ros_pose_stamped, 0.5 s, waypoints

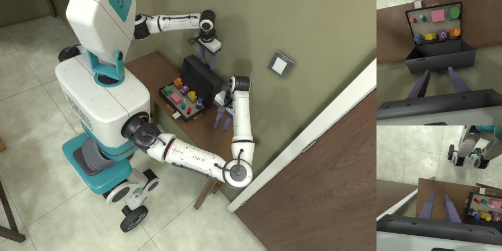R 368 -334 197, 0 0 -100, 4 100 0, 30. L 592 -37 238, 28 -2 -96, 7 100 0, 61. Base. Camera -204 -559 980, 48 33 -81, 71 -69 14
right_pose: {position: {x: 0.3681, y: -0.3337, z: 0.1975}, orientation: {x: 0.021, y: 1.000, z: 0.000, w: 0.001}}
right_gripper: {position: 0.0296}
left_pose: {position: {x: 0.5920, y: -0.0365, z: 0.2384}, orientation: {x: 0.032, y: 0.989, z: -0.007, w: 0.143}}
left_gripper: {position: 0.0610}
base: {forward: 0.0000, left: 0.0000, turn_left: 0.000}

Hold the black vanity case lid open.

right_pose: {position: {x: 0.3681, y: -0.3338, z: 0.1973}, orientation: {x: 0.021, y: 1.000, z: 0.000, w: 0.000}}
left_pose: {position: {x: 0.6081, y: -0.0294, z: 0.2119}, orientation: {x: 0.033, y: 0.988, z: -0.007, w: 0.149}}
